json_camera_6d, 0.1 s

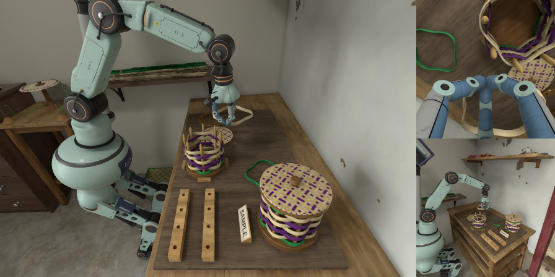R 70 -63 752, 12 80 58, -34 -52 79, 1, tips 0 -9 145, 7 3 145, -8 5 146. Base. Camera 591, -9 -82 -56
{"arm": {"position": [0.070, -0.063, 0.752], "rotation": [-0.934, 0.290, -0.210, -0.338, -0.519, 0.785], "gripper": 0.001, "thumb": [0.000, -0.009, 0.145], "index": [0.007, 0.003, 0.145], "middle": [-0.008, 0.005, 0.146]}, "base": [0.000, 0.000, 0.000]}

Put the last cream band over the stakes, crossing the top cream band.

{"arm": {"position": [0.026, -0.047, 0.729], "rotation": [-0.934, 0.291, -0.208, -0.338, -0.523, 0.783], "gripper": 0.000, "thumb": [-0.001, -0.001, 0.141], "index": [-0.004, 0.003, 0.140], "middle": [0.005, -0.007, 0.136]}, "base": [0.000, 0.000, 0.000]}
